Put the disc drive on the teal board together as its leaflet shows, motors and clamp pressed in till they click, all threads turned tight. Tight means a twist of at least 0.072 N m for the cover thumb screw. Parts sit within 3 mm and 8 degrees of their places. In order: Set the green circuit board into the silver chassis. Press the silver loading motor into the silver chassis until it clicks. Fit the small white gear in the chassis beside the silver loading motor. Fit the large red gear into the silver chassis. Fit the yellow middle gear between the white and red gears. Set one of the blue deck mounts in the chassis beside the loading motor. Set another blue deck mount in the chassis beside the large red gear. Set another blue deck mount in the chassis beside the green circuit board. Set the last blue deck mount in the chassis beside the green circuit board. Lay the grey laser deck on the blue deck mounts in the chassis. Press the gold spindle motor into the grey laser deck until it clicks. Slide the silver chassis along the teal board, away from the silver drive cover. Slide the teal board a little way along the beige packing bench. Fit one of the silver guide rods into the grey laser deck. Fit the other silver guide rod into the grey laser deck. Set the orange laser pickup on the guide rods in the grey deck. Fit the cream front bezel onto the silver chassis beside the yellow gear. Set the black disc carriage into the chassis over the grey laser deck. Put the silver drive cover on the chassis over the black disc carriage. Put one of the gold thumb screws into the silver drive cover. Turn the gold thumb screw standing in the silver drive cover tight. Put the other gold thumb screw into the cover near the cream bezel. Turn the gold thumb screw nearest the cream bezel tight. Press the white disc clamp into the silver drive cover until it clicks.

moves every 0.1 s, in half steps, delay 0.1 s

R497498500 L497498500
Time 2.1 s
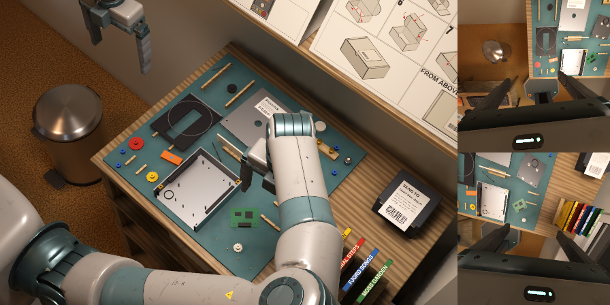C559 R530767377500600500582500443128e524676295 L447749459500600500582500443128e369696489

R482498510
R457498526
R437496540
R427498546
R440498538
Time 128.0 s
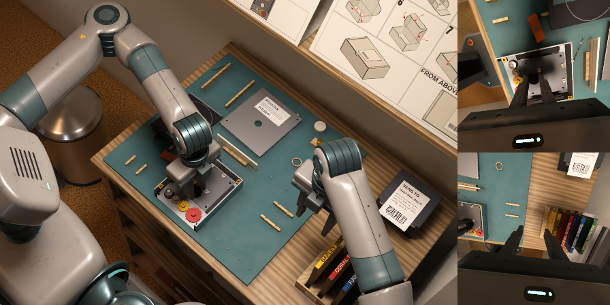C559 R553787377500600500575500433056e569739296 L488824414501600501572499570026e437752481

L497498500
hold
hold
hold
L497498500500500500510
L497498500500500500506
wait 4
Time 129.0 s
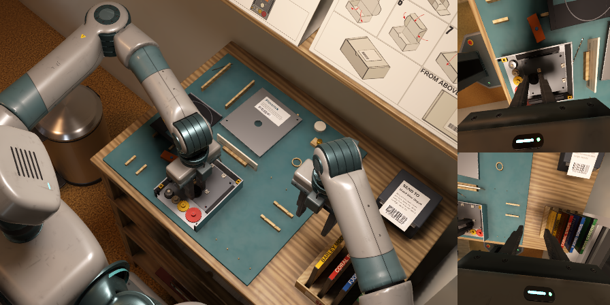C559 R553787377500600500575500433056e569739296 L488824414501600501572499570032e437752481

hold
L501488507
L506474516500502500500
L522462547500514500500
L537460581500532500500
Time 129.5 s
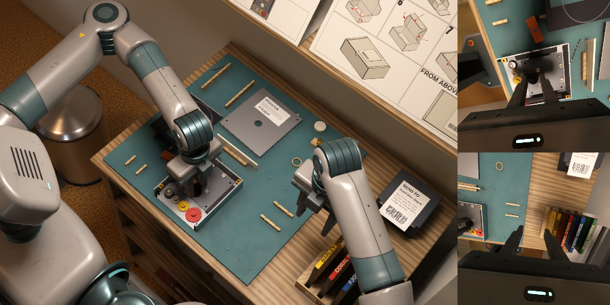C559 R553787377500600500575500433056e569739296 L489820416500600501573499568033e436750482

L552464608500550500500
L557476620500564500500
L552488611500554500500
L551502604503532497500
L534508568503514497500
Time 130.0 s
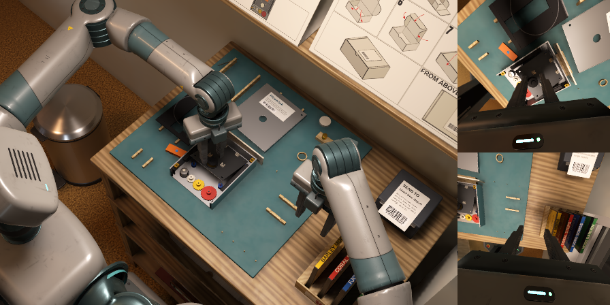C559 R553787377500600500575500433056e569739296 L499815437499600498593502537034e430749486

L520506538
hold
hold
hold
hold
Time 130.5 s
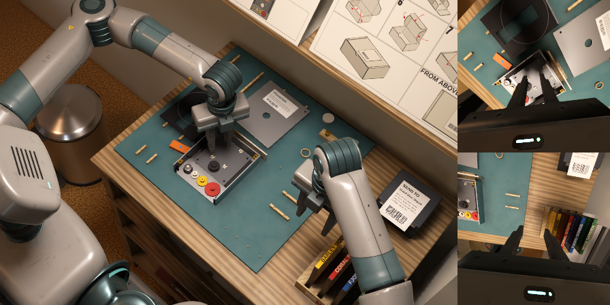C559 R553787377500600500575500433056e569739296 L502816442500600500593500536032e429749486

hold
hold
hold
L514504488500526500480
L530508477500556500500
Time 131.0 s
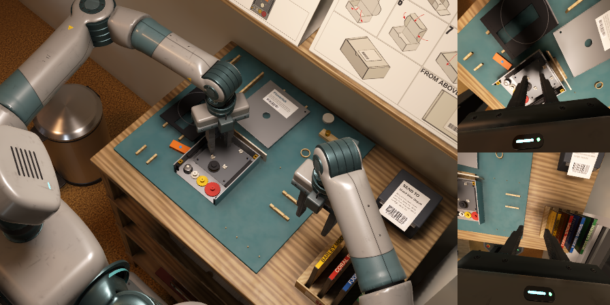C559 R553787377500600500575500433056e569739296 L503816442500600500594500533024e430750486

L548514464500590500500
L559514458500608500500
L565516453500618500500
L565516453500618497500
L557522456500594497500
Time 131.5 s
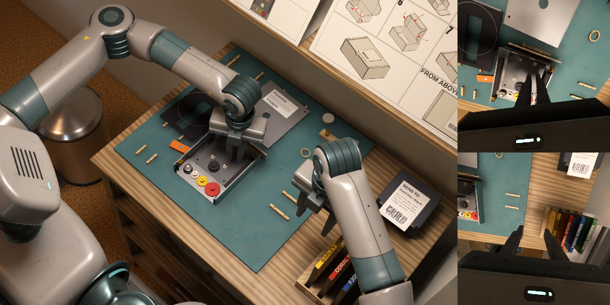C559 R553787377500600500575500433056e569739296 L515820433499600500591501458012e443752477

L549526461499566498500
L534528469499534498500
hold
L514532483
L505532490499502498500
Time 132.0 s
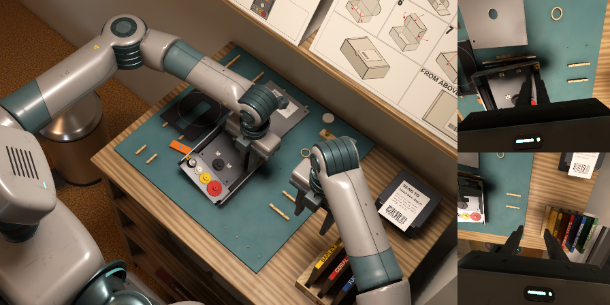C559 R553787377500600500575500433056e569739296 L522820428500600500575500434013e449753471

hold
hold
hold
hold
hold
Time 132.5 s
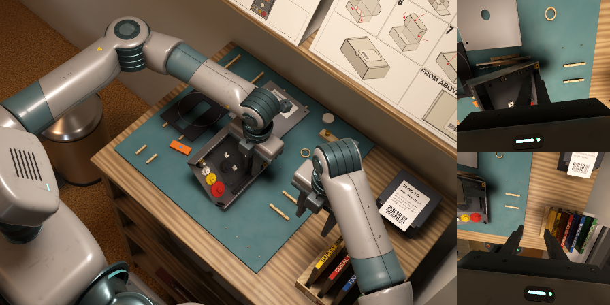C559 R553787377500600500575500433056e569739296 L523820427501600499574499433012e449753471

L490520503
L490516503
L490512503
L488510505
L488510505
L487510506
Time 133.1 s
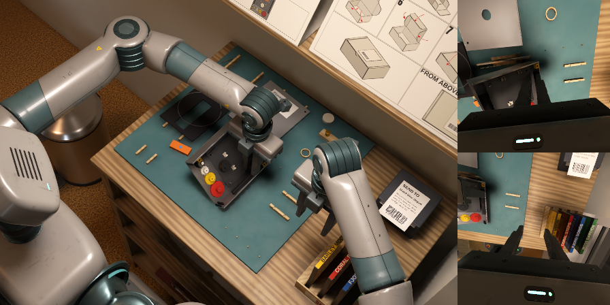C559 R553787377500600500575500433056e569739297 L523820428501600500574499433012e449753471

L488510505
L488512505
hold
hold
hold
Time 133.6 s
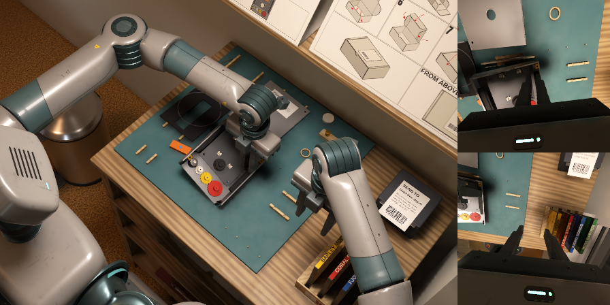C559 R553787377500600500575500433056e569739296 L521819429500600500574500433012e448752472

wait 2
L497518497
L496520498
L494522500
hold
L493522501
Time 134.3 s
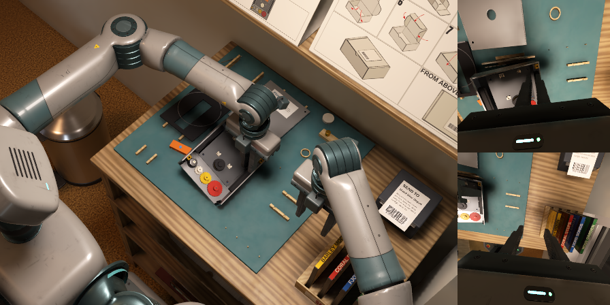C559 R553787377500600500575500433056e569739296 L521819429500600500574500433012e448752472

L493522501
L491522502
hold
L491524502
hold
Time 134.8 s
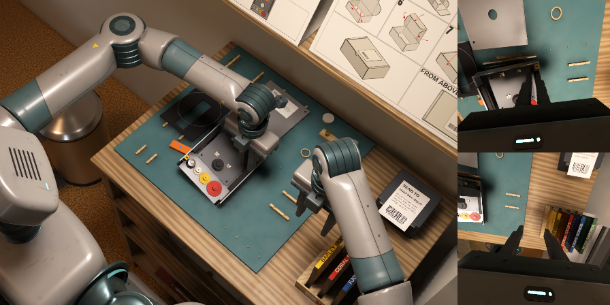C559 R553787377500600500575500433056e569739296 L520819430500600500574500433012e447752473

L493524501
L493524501
L493524501
L493526501
hold
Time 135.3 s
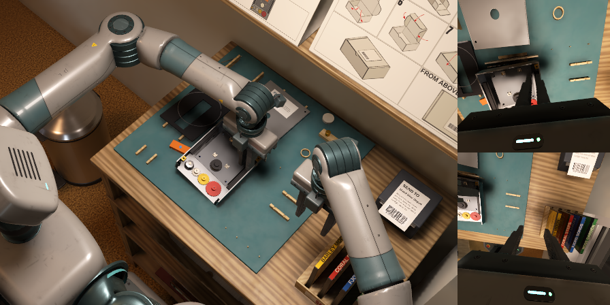C559 R553787377500600500575500433056e569739296 L519819431500600500574500433011e446752474

L494526500
hold
L496524498
L496522498
L494522500
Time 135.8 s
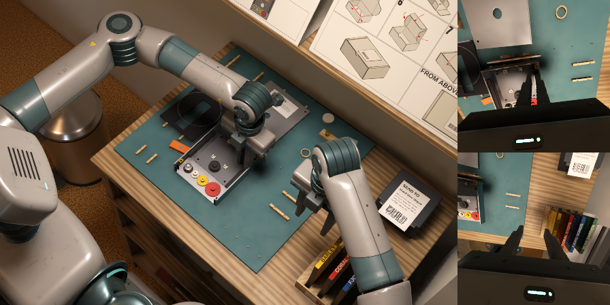C559 R553787377500600500575500433056e569739296 L518820432500600500574500433011e445753475

L494518500
L494514500
L494508500
L496504498
hold
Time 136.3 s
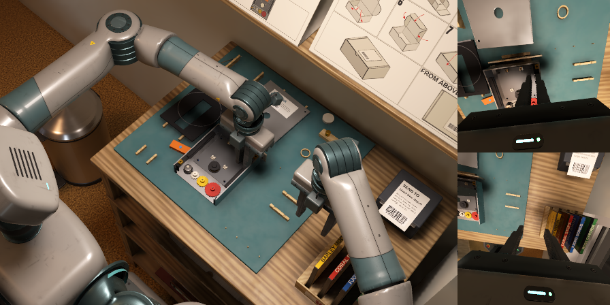C559 R553787377500600500575500433056e569739296 L518820432500600500575500433012e445752475

hold
hold
L497498500
L497490500500500500500
L497480500
L495472497
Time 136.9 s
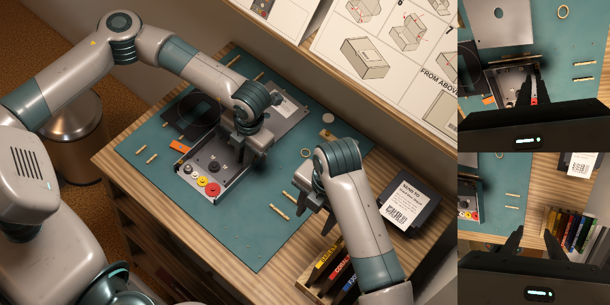C559 R553787377500600500575500433056e569739296 L518819432499600500574501433012e445752475

L483478477
L467488452
L452498422
L443500404
L444502406e514498488
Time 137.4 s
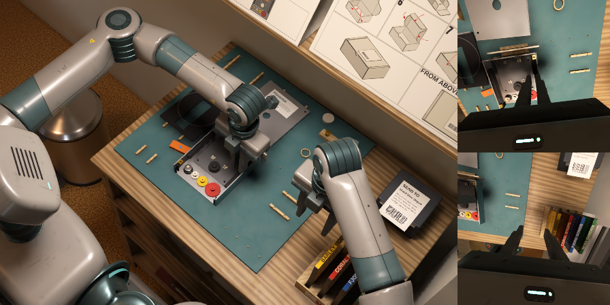C559 R553787377500600500575500433056e569739296 L513816423500600501574500433012e445750474

L451500421e514498488
L469500451e509500492
Le505502496
hold
hold
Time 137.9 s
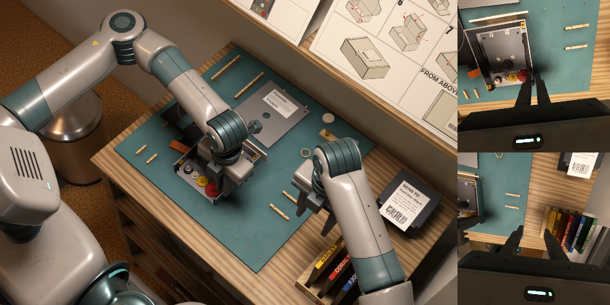C559 R553787377500600500575500433056e569739296 L505817411500600501575500433012e447749473

hold
L497508500499500498500
L496516498
L497524500
L497526500
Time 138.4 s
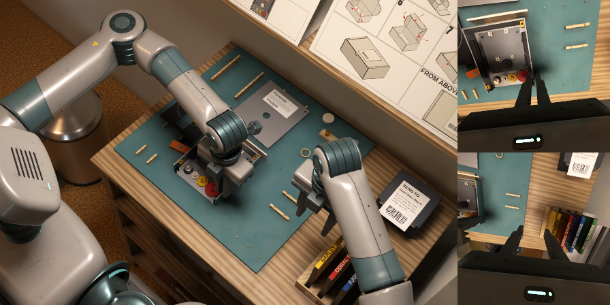C559 R553787377500600500575500433056e569739296 L505818410500600500574500433012e447751473

L498526501500498500500
L497526500
L497518500
hold
hold
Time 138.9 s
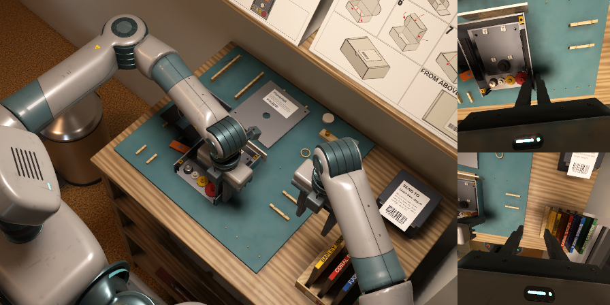C559 R553787377500600500575500433056e569739296 L505824411500600500575500434012e447754473

hold
L497498500500500500488
hold
hold
hold
hold
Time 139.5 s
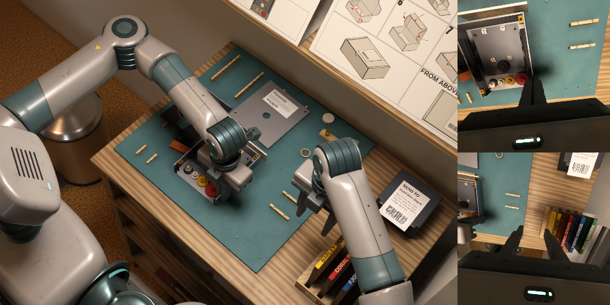C559 R553787377500600500575500433056e569739296 L505824411500600500575500434003e447754473

L496498495
L492498491
L488498479
L483498470499500498500
L479498466
L477498464
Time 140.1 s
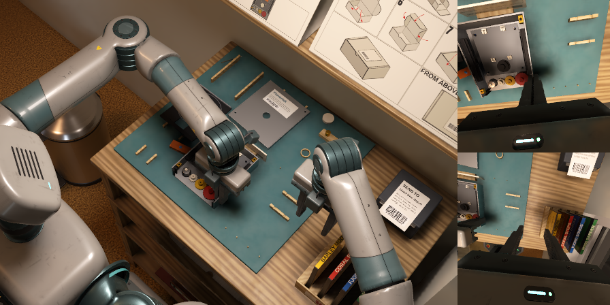C559 R553787377500600500575500433056e569739296 L503824407500600500574500433003e448754472

L480496467500500500500
L481496469
L485496473
L488496479
hold
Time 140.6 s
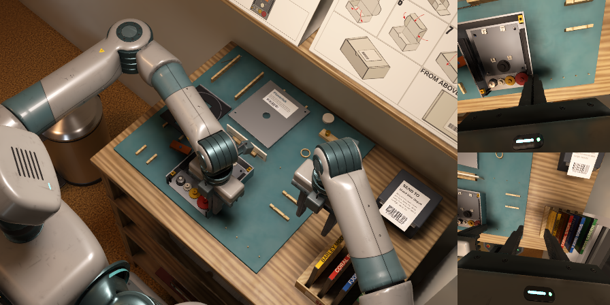C559 R553787377500600500575500433056e569739296 L500824401499600499574500432003e450754470

hold
hold
L497496500500500497529
hold
hold
hold
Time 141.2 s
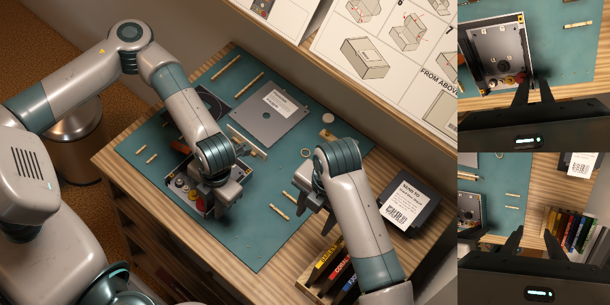C559 R553787377500600500575500433056e569739296 L499823400500600499574499432032e450754470

L498498501
L498488501
L497476500
L497462500
L500456503500494500500
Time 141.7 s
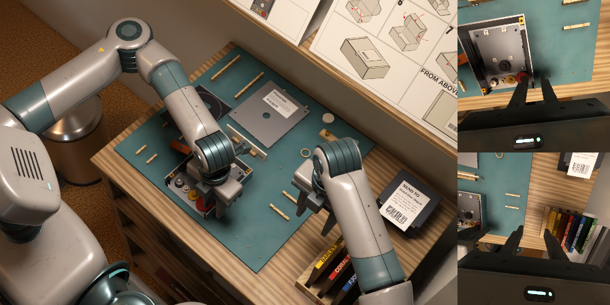C559 R553787377500600500575500433056e569739296 L499820401501600499574499432032e450752470

L507466523501474502500
L519480547501448502500
L529492575500420500500
L538496594500400500500
L541498604500390500500
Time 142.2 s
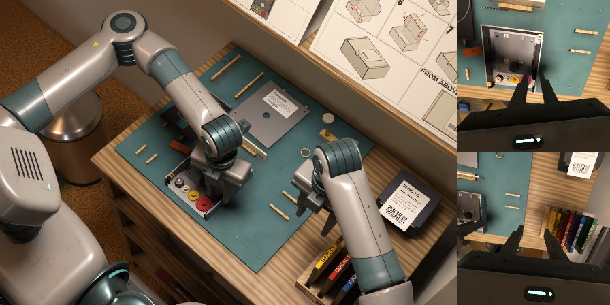C559 R553787377500600500575500433056e569739296 L504816411500600500595500468032e446749474

L541498607500386500500
L542498606502386499500
L544496607502386499500
L544496607502390499500
L542498606502400499500
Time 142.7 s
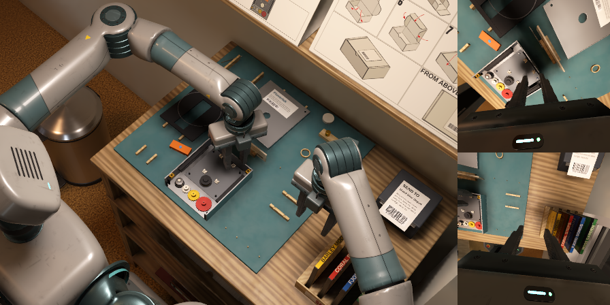C559 R553787377500600500575500433056e569739296 L514816434499600500586501550032e441749478

L536504592502432499500
L528510573502466499500
L516510544
L505504522
hold
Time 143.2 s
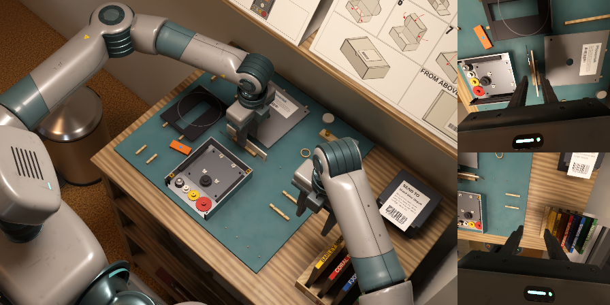C559 R553787377500600500575500433056e569739296 L520817449500600500567501574032e440750479

hold
hold
L500510500
L500522500
L500534500
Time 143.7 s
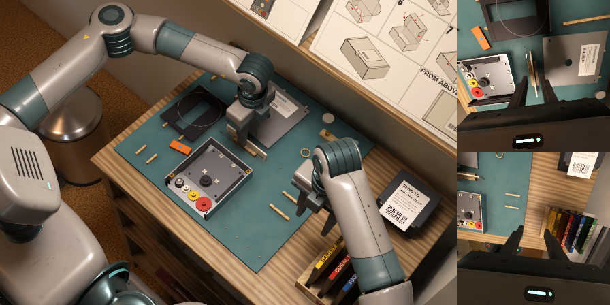C559 R553787377500600500575500433056e569739296 L521819449500600500567500574032e441751479

L500536500
L499538498
L499536498
L497526500
hold
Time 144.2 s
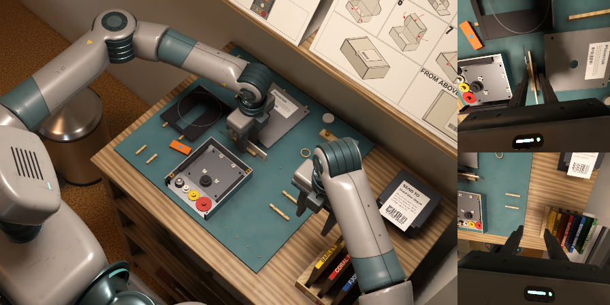C559 R553787377500600500575500433056e569739296 L521827449500600500568500574032e441756478

hold
hold
L497498500502500499468
hold
hold
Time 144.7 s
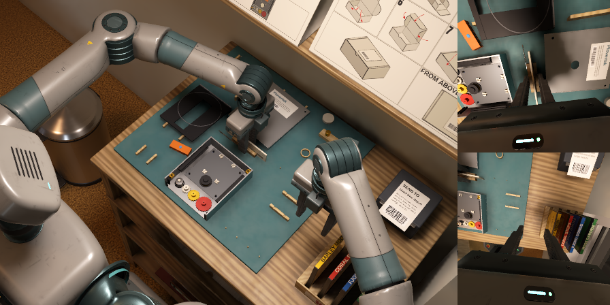C559 R553787377500600500575500433056e569739296 L521827449500600500568500574024e441756478

hold
L497498500
L495498497
L491498492
L487498488
L482498481
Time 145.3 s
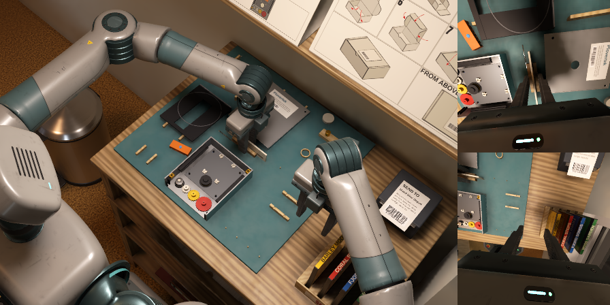C559 R553787377500600500575500433056e569739296 L521828449500600501568499574024e440756479

L478498474e498498501
L475498471498498501500e498494501
L472498466e498496501
L470498465e498502501
L470498465
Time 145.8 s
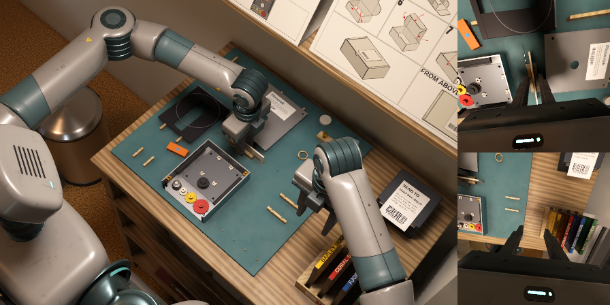C559 R553787377500600500575500433056e569739296 L518828446502600502567497574024e439754480

L472498466
L476498468
L478498471
L481498474
hold
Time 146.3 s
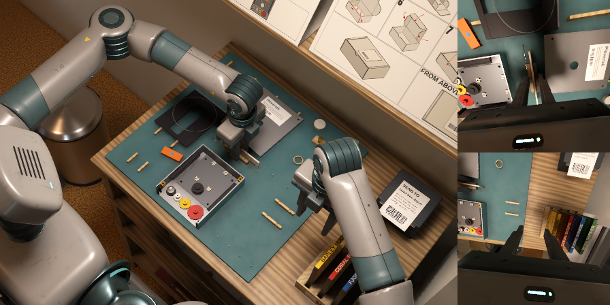C559 R553787377500600500575500433056e569739296 L515827443501600502567498574024e438754480

L487498485
L492498491
L496498495
hold
hold
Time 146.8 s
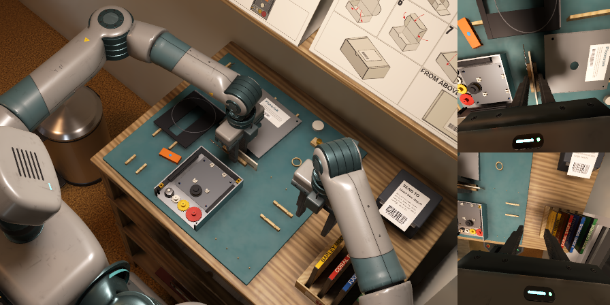C559 R553787377500600500575500433056e569739296 L515827442500600501567499574024e438754480

hold
L497498500500500500500
hold
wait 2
L497498500500500500510
L497498500500500500506
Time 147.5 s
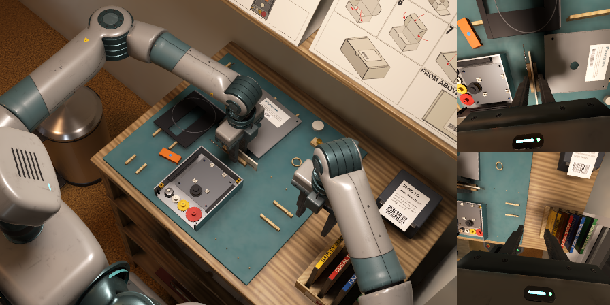C559 R553787377500600500575500433056e569739296 L515827442500600501567499574024e439755480

hold
hold
L497490500
L497468500497500500500
L490444503
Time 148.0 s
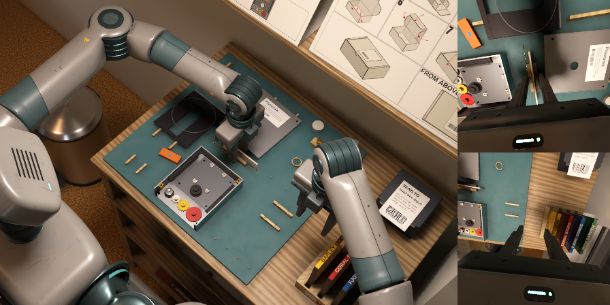C559 R553787377500600500575500433056e569739296 L514826442500600501567499574030e438754480

L469428519499498498500
L445434534500498500500
L421460549500496500500
L413488553
L422510548
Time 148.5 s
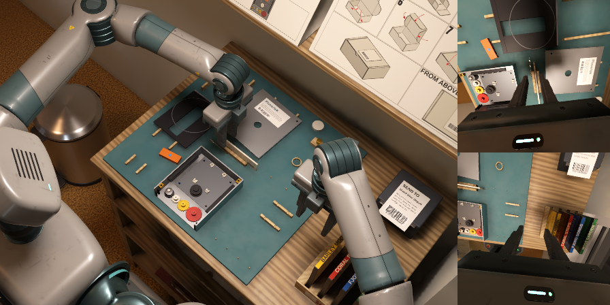C559 R553787377500600500575500433056e569739296 L503815449501600500566499575030e426748487

L443516535
L467512520
L485504507
hold
hold
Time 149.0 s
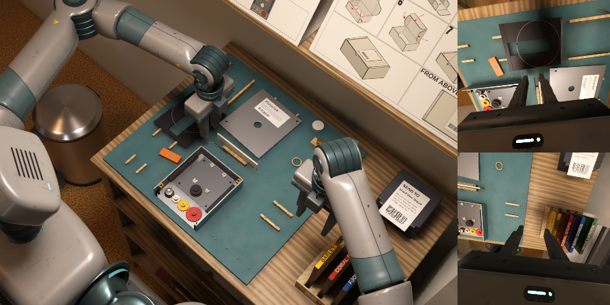C559 R553787377500600500575500433056e569739296 L496818454500600500566500575030e419750491

hold
L498498501500502500481
L500502503498506501500
L501506504498510501500
L500510503
L498510501
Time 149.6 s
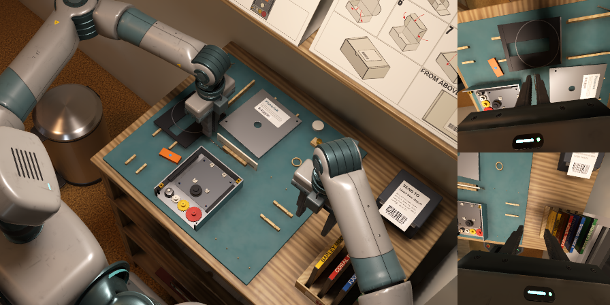C559 R553787377500600500575500433056e569739296 L497818455500600499568501573011e420750491

L497512500
L497512500
L497512500
L499512498
L499512498
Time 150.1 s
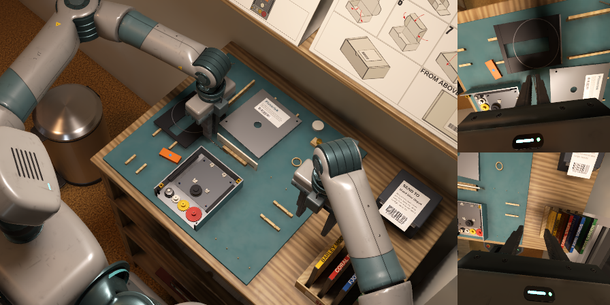C559 R553787377500600500575500433056e569739296 L497821455500600499569501572011e420752491

L499512498
L497512500
L497512500
L497514500
L497514500
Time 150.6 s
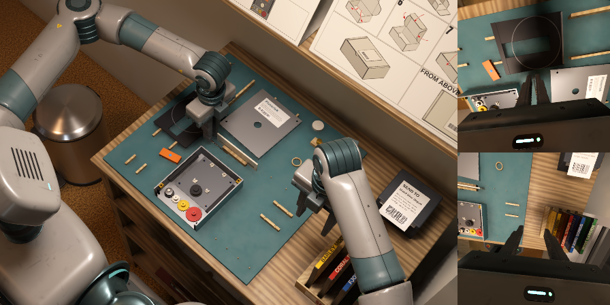C559 R553787377500600500575500433056e569739296 L497824455500600499569501572011e420754491

L497514500
L497512500
L497512500
L497510500
hold
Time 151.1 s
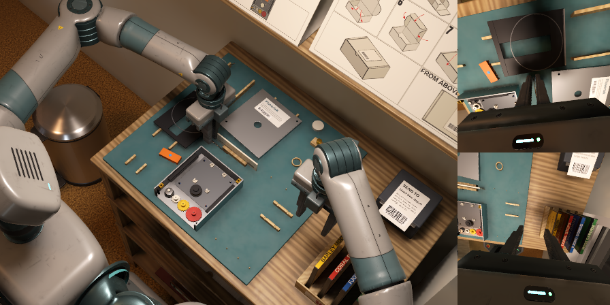C559 R553787377500600500575500433056e569739296 L497828455500600499569501572011e420756491

hold
hold
L497500500500500500489
hold
hold
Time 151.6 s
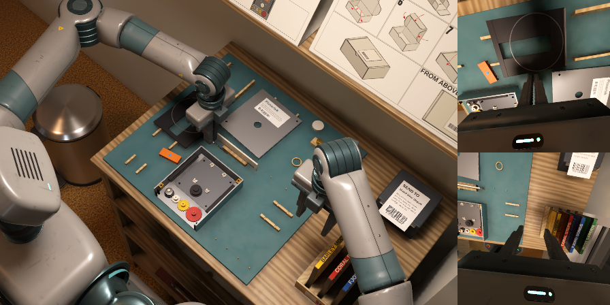C559 R553787377500600500575500433056e569739296 L496828455500600500569501572002e420756491

hold
L497498500
L496498498
L492498494
L487498488
L483498483
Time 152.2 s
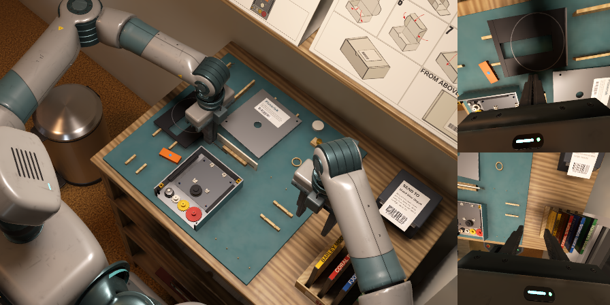C559 R553787377500600500575500433056e569739296 L496828454500600500569501572002e419756491

L482498481
L483498483
L488498489
hold
hold
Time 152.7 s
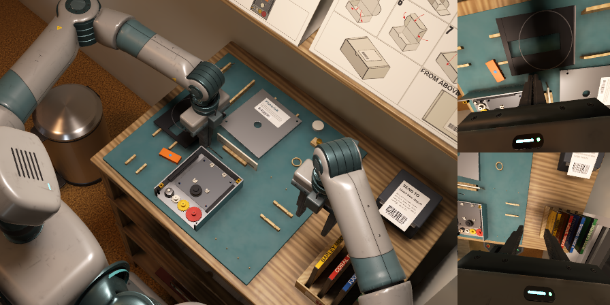C559 R553787377500600500575500433056e569739296 L493828451500600500569501572002e419756492

hold
L497498500502500499510
L497498500502500499508
hold
hold
hold
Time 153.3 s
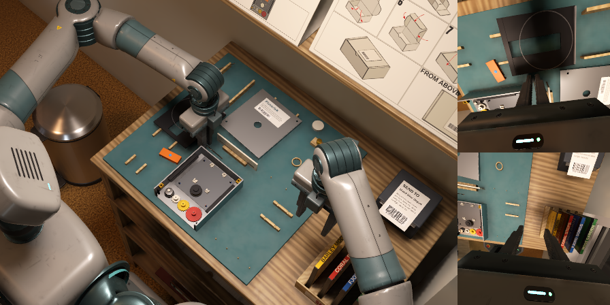C559 R553787377500600500575500433056e569739296 L493828451500600500569500572009e419756492

hold
L499498498
L503496495
L509496489
L519496482
L522498476
L523498475
L517500480
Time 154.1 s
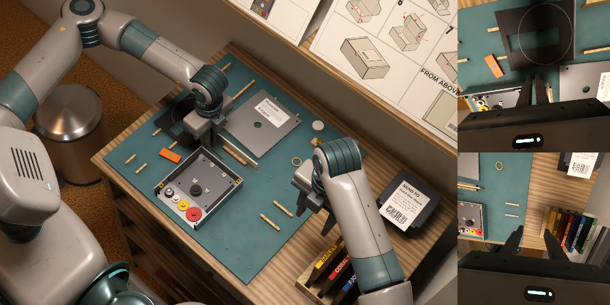C559 R553787377500600500575500433056e569739296 L496828448500600500569500572009e423756489

L511500488
L503500495
L500500497
hold
hold
